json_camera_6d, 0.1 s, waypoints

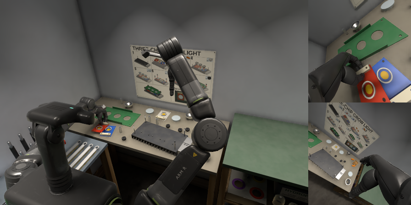R 94 -69 887, 7 84 54, 39 -52 76, 96, tips 15 -12 123, 21 106 124, 4 106 125, -13 107 122, -28 104 102. L -350 138 1452, 5 91 42, -33 41 -85, 11, tips 15 -34 123, 24 -61 125, 6 -61 125, -10 -43 56, -22 -41 51. Base. Camera 896, -7 -84 -54
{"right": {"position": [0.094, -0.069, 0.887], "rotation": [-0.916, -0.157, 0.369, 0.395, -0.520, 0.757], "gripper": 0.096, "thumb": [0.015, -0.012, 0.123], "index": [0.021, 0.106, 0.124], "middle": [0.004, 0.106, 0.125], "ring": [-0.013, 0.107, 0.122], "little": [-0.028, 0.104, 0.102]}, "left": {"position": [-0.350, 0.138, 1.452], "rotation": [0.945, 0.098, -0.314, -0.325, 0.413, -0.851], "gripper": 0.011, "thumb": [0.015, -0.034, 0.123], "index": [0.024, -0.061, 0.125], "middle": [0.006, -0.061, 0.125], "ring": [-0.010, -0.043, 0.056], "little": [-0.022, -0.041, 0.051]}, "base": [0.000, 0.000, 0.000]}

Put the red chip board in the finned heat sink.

{"right": {"position": [0.094, -0.068, 0.887], "rotation": [-0.916, -0.159, 0.369, 0.396, -0.522, 0.756], "gripper": 0.096, "thumb": [0.015, -0.012, 0.123], "index": [0.021, 0.106, 0.124], "middle": [0.004, 0.106, 0.125], "ring": [-0.013, 0.107, 0.122], "little": [-0.028, 0.104, 0.102]}, "left": {"position": [-0.350, 0.131, 1.448], "rotation": [0.946, 0.097, -0.309, -0.321, 0.410, -0.854], "gripper": 0.000, "thumb": [0.017, -0.054, 0.116], "index": [0.022, -0.051, 0.122], "middle": [0.006, -0.052, 0.120], "ring": [-0.010, -0.043, 0.055], "little": [-0.021, -0.041, 0.051]}, "base": [0.000, 0.000, 0.000]}
